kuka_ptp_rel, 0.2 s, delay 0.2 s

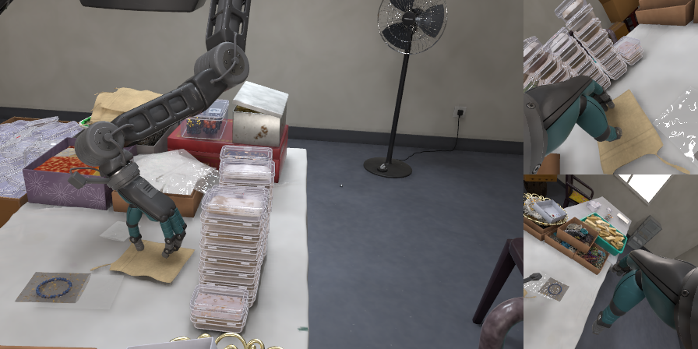R joints 49 19 -38 101 22 -98 39, 605 -106 366, 0 0 -100, 100 0 0, 96, tips 15 -12 123, 21 106 124, 4 106 125, -13 107 122. L joints 37 5 -48 55 -4 -97 115, 575 174 35, 0 0 -100, -17 -99 0, 42, tips 15 -19 124, 21 -74 125, 4 -76 125, -12 -77 122. Torso joints 441. Camera 1330 423 565, -90 -5 -43, -8 100 4

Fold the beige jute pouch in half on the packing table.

L: PTP_REL {A1 0.10, A2 -0.37, A3 -0.03, A4 -1.10, A5 -0.11, A6 0.76, A7 0.19}
L: GRIP(43.5)
